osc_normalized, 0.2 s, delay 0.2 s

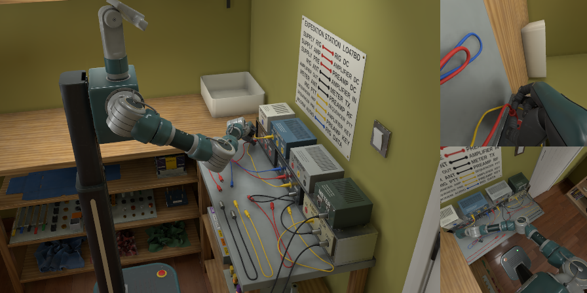R 610 230 37, 65 6 -76, -4 100 4, 1, tips 17 35 106, 22 58 109, 6 44 63, -10 41 57, -21 40 52. Base. Camera 72 -1411 1031, 19 84 -51, 97 -23 -1

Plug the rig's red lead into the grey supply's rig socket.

[0.004, -0.001, 0.002, 0.005, -0.012, -0.012, 1.00, -0.004, -0.014, 0.010, -0.004, 0.013, 0.010, 0.000, 0.005, -0.006, 0.002, 0.008, -0.006, 0.000, 0.000, 0.000, 0.000, 0.000, 0.000]
